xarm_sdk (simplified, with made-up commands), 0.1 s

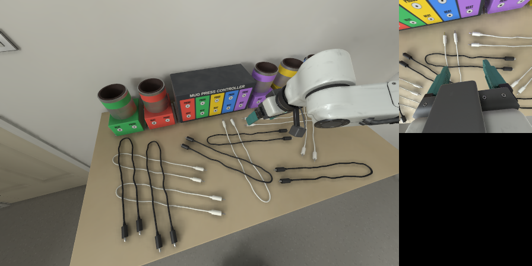R 770 -117 141, 37 2 -93, 5 -100 0, 80. Base. Head -14 54. Camera 513 177 497, 56 -14 -81, -25 -97 0
arm.set_servo_cartesian([769.9, -116.7, 140.5, -179.9, -21.8, 3.0])
arm.set_gripper_position(723)
base.move(0.0, 0.0, 0.0)
head.move(-14.4, 54.4)

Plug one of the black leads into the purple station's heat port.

arm.set_servo_cartesian([780.9, -64.2, 129.3, -180.0, -21.8, 12.9])
arm.set_gripper_position(402)
head.move(-14.6, 54.4)
